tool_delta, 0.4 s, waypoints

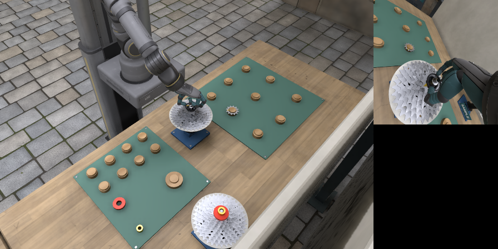R 21 745 708, 0 100 0, 98 0 -18, 22, tips 13 15 90, 14 63 91, 6 37 56. Base. Camera 892, 1 77 64, 100 -1 0

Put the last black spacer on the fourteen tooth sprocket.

R500502504511504500485t500502499i501496499m500500500 B500500500
